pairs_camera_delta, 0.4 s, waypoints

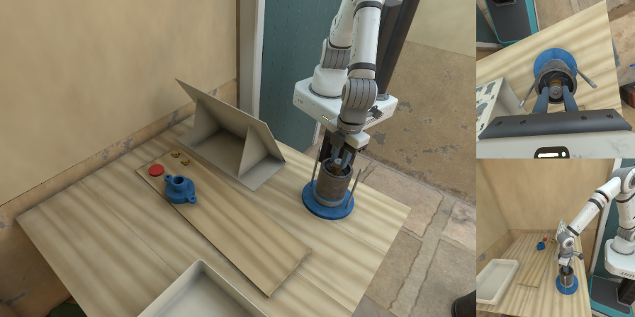R 296 8 887, 0 74 67, 53 57 -63, 26. Base. Camera 778, 0 -74 -67

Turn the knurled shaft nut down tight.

position x=+0 y=-1 z=-1 rotation rx=+0.0 ry=+0.6 rz=+0.6 grip=+12
